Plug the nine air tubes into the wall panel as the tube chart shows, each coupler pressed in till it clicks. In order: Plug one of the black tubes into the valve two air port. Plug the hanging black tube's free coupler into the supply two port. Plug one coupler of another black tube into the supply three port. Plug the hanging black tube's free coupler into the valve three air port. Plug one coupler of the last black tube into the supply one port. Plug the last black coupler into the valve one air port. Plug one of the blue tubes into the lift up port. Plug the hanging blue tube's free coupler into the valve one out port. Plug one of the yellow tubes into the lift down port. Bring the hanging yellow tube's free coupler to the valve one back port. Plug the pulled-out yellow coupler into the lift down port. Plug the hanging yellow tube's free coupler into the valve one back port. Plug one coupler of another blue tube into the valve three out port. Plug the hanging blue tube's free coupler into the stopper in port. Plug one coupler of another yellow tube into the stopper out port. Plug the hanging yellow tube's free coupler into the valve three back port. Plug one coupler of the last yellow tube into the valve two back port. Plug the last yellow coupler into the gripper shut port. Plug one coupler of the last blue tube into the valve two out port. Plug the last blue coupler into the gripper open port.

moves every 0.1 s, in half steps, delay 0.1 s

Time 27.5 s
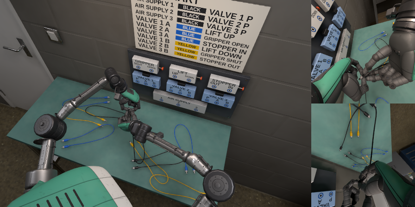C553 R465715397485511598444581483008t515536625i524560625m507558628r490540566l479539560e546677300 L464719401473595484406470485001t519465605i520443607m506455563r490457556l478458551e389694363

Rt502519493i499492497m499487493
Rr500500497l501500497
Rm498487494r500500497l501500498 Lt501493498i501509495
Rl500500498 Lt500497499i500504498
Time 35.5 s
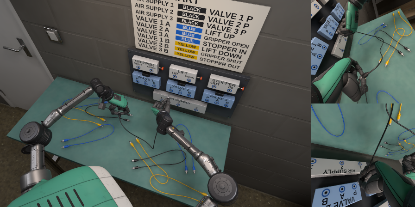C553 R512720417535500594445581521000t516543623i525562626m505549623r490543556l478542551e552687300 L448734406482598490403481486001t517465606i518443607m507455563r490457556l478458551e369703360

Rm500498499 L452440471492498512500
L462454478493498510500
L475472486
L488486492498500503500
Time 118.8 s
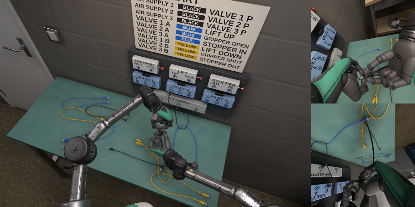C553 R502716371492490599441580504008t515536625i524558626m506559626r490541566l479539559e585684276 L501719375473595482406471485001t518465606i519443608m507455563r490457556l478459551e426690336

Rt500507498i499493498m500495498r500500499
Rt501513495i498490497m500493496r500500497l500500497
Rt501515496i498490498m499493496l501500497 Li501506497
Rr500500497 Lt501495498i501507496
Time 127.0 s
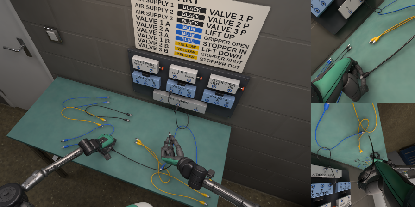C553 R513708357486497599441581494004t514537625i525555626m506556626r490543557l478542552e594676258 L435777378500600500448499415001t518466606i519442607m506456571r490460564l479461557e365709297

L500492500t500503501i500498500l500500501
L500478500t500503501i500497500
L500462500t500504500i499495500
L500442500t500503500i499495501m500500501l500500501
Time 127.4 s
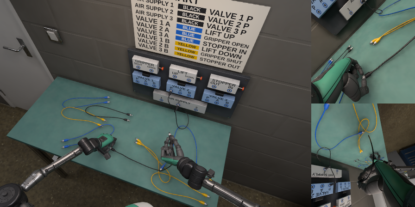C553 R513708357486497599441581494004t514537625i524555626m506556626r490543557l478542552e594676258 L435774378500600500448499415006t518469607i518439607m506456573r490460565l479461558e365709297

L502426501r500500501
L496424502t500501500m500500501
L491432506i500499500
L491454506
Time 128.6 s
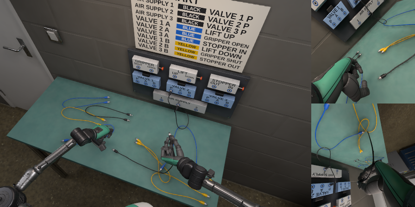C553 R513708357486497599441581494004t514537625i525555626m506556626r490543557l478542552e594676258 L433754379499600500448499415012t518472606i518434608m506456574r490460566l478461559e364707295

hold
hold
hold
hold
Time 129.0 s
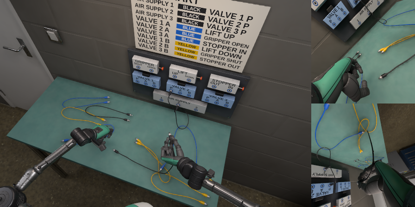C553 R513708357486497599441581494004t514537625i524555626m506556626r490543557l478542552e594676258 L433754379499600500448499415012t518472606i518434608m506456574r490460566l478461559e364707295

L510520495500502500500
L518544490
L523560486500504500500
L526562486501504498500
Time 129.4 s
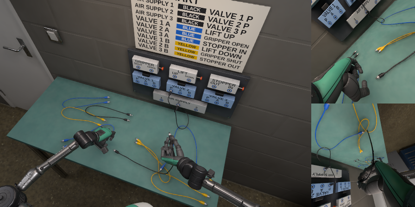C553 R513708357486497599441581494004t514537625i524555626m506556626r490543557l478542552e594676258 L436760377499600499447499415012t518472606i518434608m506456574r490460566l478461559e364708296

L526560486501504498500
L522552488500504500500
L513540492500502500500
L503530495
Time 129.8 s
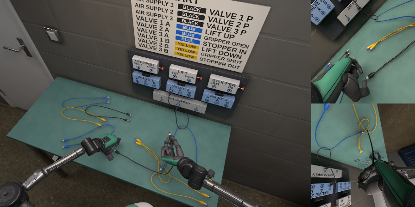C553 R513708357486497599441581494004t514537625i524555626m506556626r490543557l478542552e594676258 L441772375500600499444499417012t518472606i518434608m506456574r490460566l478461559e365709298

L499522497
L498518499
L500510500
hold
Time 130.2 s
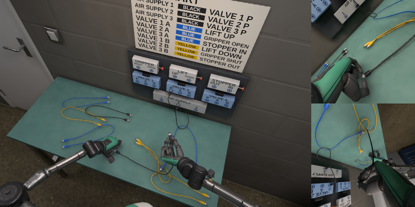C553 R513708357486497599441581494004t514537625i525555626m506556626r490543557l478542552e594676258 L441777374500600500444500417011t518472606i518434607m506456574r490460566l478461559e366710298

hold
Lt500495500i500504501
hold
Li500504501
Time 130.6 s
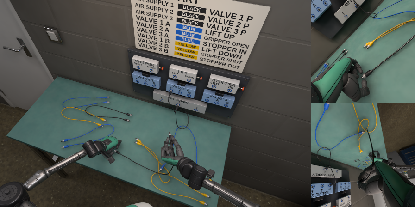C553 R513708357486497599441581494004t514537625i525555626m506556626r490543557l478542552e594676258 L441777375501600500444500417008t517470606i518436607m506456574r490460566l478461559e366710299

Li500504501
Lt500499500i500504500
L498502499t500498500i501504500
Lt500497500i501504500
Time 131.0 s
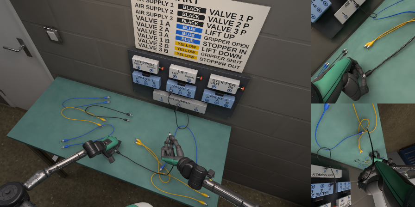C553 R513708357486497599441581494004t514537625i525555626m506556626r490543557l478542552e594676258 L441777375501600500444500417003t518467606i518440607m506456574r490460566l478461559e366710299

Li500504501
Lt500497500i500504501
Li500504501
Lt500497500i501504500
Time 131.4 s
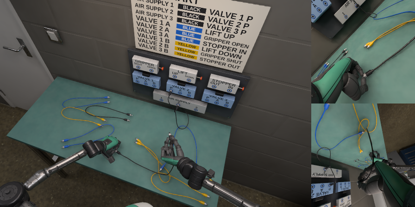C553 R513708357486497599441581494004t514537625i524555626m506556626r490543557l478542552e594676258 L441777375501600500444500417000t518464606i519445608m506456574r490460566l478461559e366710299

Lt500500499i500501499
Lt501496497i501504497m500500498r500500498l501500499
Lt501494496i501506496l501500498
L498500499t500497499i500502499m500500499r500500499l500500499
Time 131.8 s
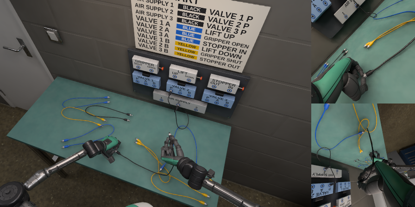C553 R513708357486497599441581494004t514537625i525555626m506556626r490543557l478542552e594676258 L441777375500600500444500417000t518463606i519446607m506456573r490460565l479461559e366710299

L498498499t500501501i500499501m500500501r500500501l499500501
L501496498500492500500t500502501i500498501
L502496497500480500500t500503501i500497501m500500501l500500501
L502496497500474500500t500503500i500497500
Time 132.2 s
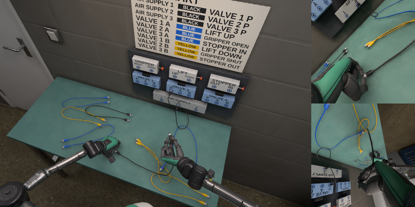C553 R513708357486497599441581494004t514537625i524555626m506556626r490543557l478542552e594676258 L441776374500600500448500415000t518464606i519445607m506456573r490460565l478461559e366710299

L502496497500472500500t500504500i499495500
L502496497500472500500t500508500i499490500m500500501
L502496497502472501500t500506500i499492500
L503498495502480501500i499495500
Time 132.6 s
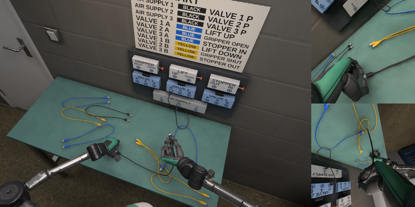C553 R513708357486497599441581494004t514537625i524555626m506556626r490543557l478542552e594676258 L441776374501600500467500406009t518471606i518437607m506456574r490460565l478461559e366710299

L505502492r500500501
L503506492
L501508496
hold
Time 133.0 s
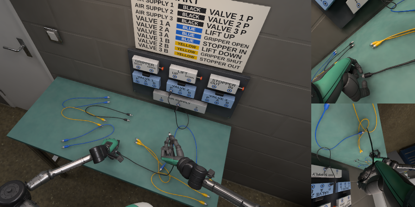C553 R513708357486497599441581494004t514537625i524555626m506556626r490543557l478542552e594676258 L442777372500600500473500404012t518473606i518434607m506456574r490460566l478461559e366710300

L500502500
hold
Li500499501
Lt500499500i500500501
Lt500495500i500504501
hold
Li500505500
Lt500498500i501505500
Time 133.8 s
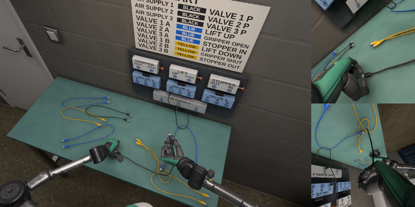C553 R513708357486497599441581494004t514537625i525555626m506556626r490543557l478542552e594676258 L442777372500600500472500404007t518469606i518437607m506456574r490460566l478461559e366710300

hold
Lt500498500i501504500
L500500500t500497500i500504501
Lt500501500i499500500
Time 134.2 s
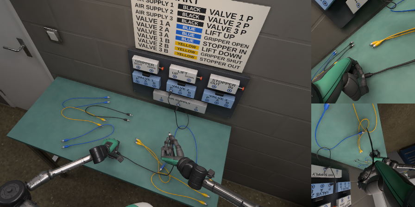C553 R513708357486497599441581494004t514537625i524555626m506556626r490543557l478542552e594676258 L442777372500600500472500404003t518467606i519442607m506456574r490460566l478461559e366710300

Lt500498498i500503498m500500498r500500498l501500499
Lt501494496i501506496m500500497r500500497l501499497
Lt501493496m500500497r500500497
Lt501496499i501504499m500500497r500500497l501500497
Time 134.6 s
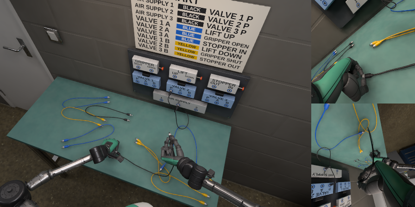C553 R513708357486497599441581494004t514537625i524555626m506556626r490543557l478542552e594676258 L442777372500600500472500404001t518466605i519444607m506456572r490460565l479461558e367710300

Lt500498500i500503500m500500497r500500497l500500498
R498500499 Li500502500
R488508504 L500498500t500499499i500501499m500500501r500500501l500499500
R473520511 L500496500t500500499i500500499m500500502l500500501
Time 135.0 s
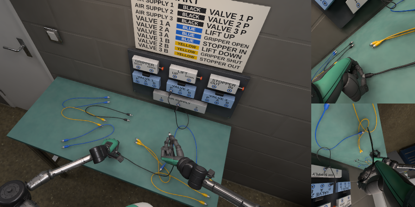C553 R513708357486497599441581494004t514537625i524555626m506556626r490543557l478542552e594676258 L442777372500600500472500404000t518465606i519444607m507456569r490460561l479460555e367710300

R461530515 L500486500500508500500t500501499i500499499
R454532515 L500476500500518500500t500502500i500498499
R459528511 L500466500500526500500t500503501i500498500
R470522509 L500462500498530499500t500505500i499494500m500500501r500500501l500500501
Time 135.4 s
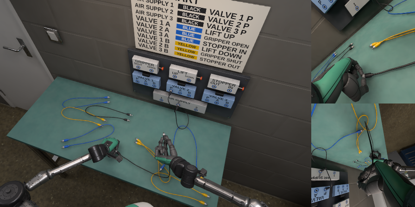C553 R505714360486497599441581494004t514537625i524555626m506556626r490543557l478542552e590679266 L442774372500600500466500406002t518467605i519442607m507456571r490460563l479460556e366710299

R483512503 L502466501500526500500t500504501i499493501m500500502r500500502l500500502
L502476501500520500500t500503500l501501502
L500486500500512500500m500500502r500500502l501501502
L498492499498506499500
